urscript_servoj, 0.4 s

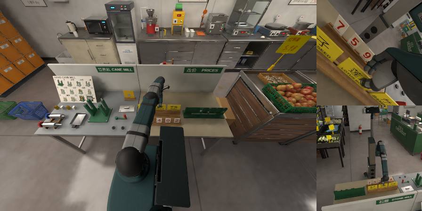R joints 97 85 29 100 168, -18 -576 917, 12 -6 -99, -4 100 -6, 20, tips 15 31 124, 24 65 125, 6 65 125. Torso joints 762. Base. Head -86 50. Camera -55 96 1710, 4 -64 -77, -100 -7 0
servoj([1.6922, 1.4792, 0.5019, 1.7525, 2.9338])
rq_move(203)
set_thumb([0.015, 0.031, 0.124])
set_index([0.024, 0.065, 0.125])
set_middle([0.006, 0.065, 0.125])
set_torso([0.762])
set_base([0.000, 0.000, 0.0000])
set_head([-1.5017, 0.8736])

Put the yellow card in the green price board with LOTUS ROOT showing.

servoj([1.6926, 1.4839, 0.5128, 1.7281, 2.9327])
rq_move(231)
set_thumb([0.015, 0.035, 0.124])
set_index([0.024, 0.059, 0.125])
set_middle([0.006, 0.058, 0.125])
